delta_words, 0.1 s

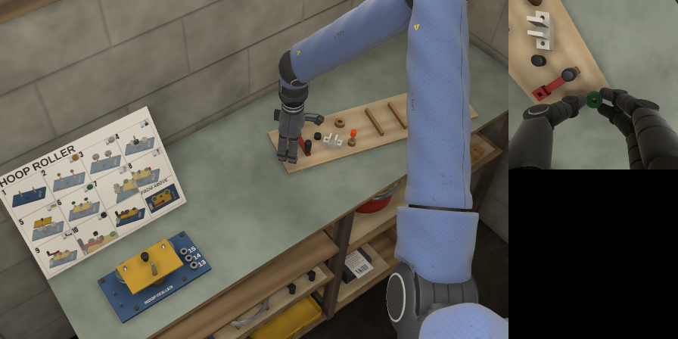R 84 1346 1124, 0 100 0, -25 0 -97, 19, tips 0 -22 176, 15 20 178, -15 19 178. Base. Camera 1407, -1 79 62, 100 2 0

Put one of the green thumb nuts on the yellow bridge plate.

R left 40 up 23 near 39 ccw 20 close 15t500509497i500493498m500494498 B500500500
